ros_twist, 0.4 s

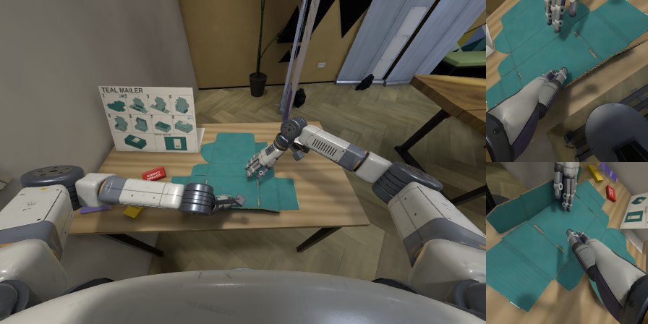R 519 -119 829, -2 -23 -97, -14 96 -23, 26, tips 55 104 74, 27 143 97, 9 146 109, -18 145 97, -40 123 85. L 316 63 812, -40 -13 -91, -92 7 39, 31, tips 55 -104 75, 27 -143 97, 4 -157 97, -18 -143 98, -40 -123 85. Base. Head 0 52. Camera 124 -1 1401, 62 0 -79, 0 -100 0

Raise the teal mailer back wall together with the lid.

right_twist: {linear: {x: 0.028, y: -0.119, z: 0.016}, angular: {x: 0.14, y: -0.08, z: -0.65}}
right_gripper: {position: 0.029}
right_thumb: {thumb_x: 0.000, thumb_y: 0.000, thumb_z: 0.000}
right_index: {index_x: 0.000, index_y: 0.000, index_z: 0.000}
right_middle: {middle_x: -0.007, middle_y: 0.015, middle_z: -0.015}
right_ring: {ring_x: 0.000, ring_y: 0.000, ring_z: 0.000}
right_little: {little_x: 0.000, little_y: 0.000, little_z: 0.000}
left_twist: {linear: {x: 0.000, y: 0.000, z: 0.000}, angular: {x: 0.00, y: 0.00, z: 0.00}}
left_gripper: {position: 0.017}
left_thumb: {thumb_x: 0.000, thumb_y: 0.000, thumb_z: 0.000}
left_index: {index_x: 0.000, index_y: 0.000, index_z: 0.000}
left_middle: {middle_x: 0.000, middle_y: 0.000, middle_z: 0.000}
left_ring: {ring_x: 0.000, ring_y: -0.004, ring_z: -0.002}
left_little: {little_x: 0.000, little_y: 0.000, little_z: 0.000}
cmd_vel: {linear: {x: 0.000, y: 0.000}, angular: {z: 0.000}}
head: {pan: 0.00, tilt: 0.00}
